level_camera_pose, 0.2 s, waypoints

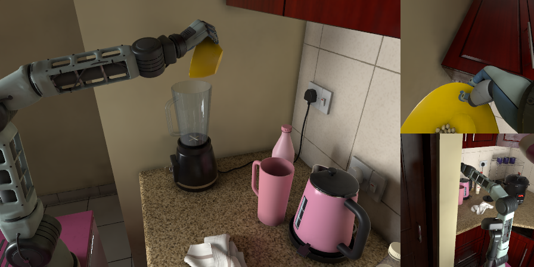R 27 146 862, 65 39 66, 50 -87 2, 0, tips 14 32 104, 18 42 106, 4 41 104, -10 37 101, -24 39 92. Camera 682, -2 48 88, 100 3 0
R507536466565539566550413502000t500500500i500500500m500500500r500500500l500500500

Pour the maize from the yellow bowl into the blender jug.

R505536466567536565545411502000t502531482i498483492m500496498r501496498
